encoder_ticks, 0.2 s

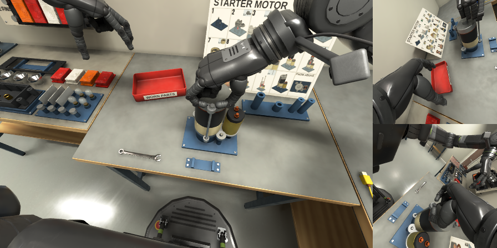R joints 99 34 -65 116 113 -70 -14, 346 7 1019, -3 11 -99, -16 98 12, 7, tips 17 31 106, 18 63 108, 7 43 69, -10 40 61, -22 41 53. L joints 105 66 -63 101 111 -86 -14, 458 277 1064, 0 -1 -100, -57 82 -1, 94, tips 15 8 124, 24 -101 125, 6 -102 125, -10 -41 66, -21 -39 59. Torso joints 196. Base. Camera 139 15 1266, 53 12 -84, 17 -98 -2
3172,2432,1313,3364,3335,1246,1886,7,17,31,106,18,63,108,7,43,69,-10,40,61,-22,41,53,3247,2802,1329,3199,3306,1073,1887,94,15,8,124,24,-101,125,6,-102,125,-10,-41,66,-21,-39,59,196,0,0,2048

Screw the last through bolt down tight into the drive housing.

3133,2331,1347,3221,3467,1076,1572,7,17,31,106,18,63,108,7,43,73,-10,40,64,-22,40,56,3247,2803,1330,3200,3307,1073,1887,94,15,8,124,24,-101,125,6,-102,125,-10,-41,66,-21,-40,59,196,0,0,2048
